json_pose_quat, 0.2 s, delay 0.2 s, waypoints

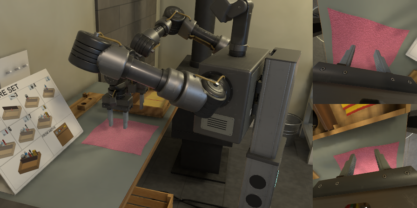R 460 58 79, -1 0 -100, -98 -20 1, 50. L 422 243 76, -1 0 -100, 98 20 -1, 51. Base. Camera -208 1120 638, 43 -81 -40, -88 -48 3
{"right": {"position": [0.460, 0.058, 0.079], "rotation": [0.003, 0.773, -0.634, -0.004], "gripper": 0.050}, "left": {"position": [0.422, 0.243, 0.076], "rotation": [0.001, -0.634, -0.774, 0.003], "gripper": 0.051}, "base": [0.000, 0.000, 0.000]}

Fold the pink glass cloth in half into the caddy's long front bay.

{"right": {"position": [0.460, 0.096, 0.073], "rotation": [0.001, 0.773, -0.634, -0.003]}, "left": {"position": [0.423, 0.280, 0.070], "rotation": [0.002, -0.633, -0.774, 0.001]}, "base": [0.000, 0.000, -0.001]}
